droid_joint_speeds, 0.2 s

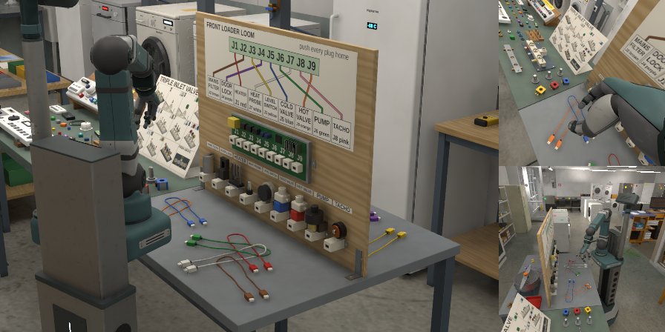R joints -35 -14 125 39 30, 369 250 332, -21 22 -95, 97 18 -17, 18, tips 15 24 124, 15 70 125, 6 44 74. Torso joints 668. Base. Camera -1220 -1432 995, 74 58 -33, 62 -79 -1

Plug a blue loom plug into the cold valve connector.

[0.01, -0.01, 0.00, 0.01, -0.01, 0.81, 0.000, 0.000, 0.000, 0.000, 0.000, 0.000, 0.000, 0.000, 0.000, 0.000, 0.240, 0.000, -0.01]
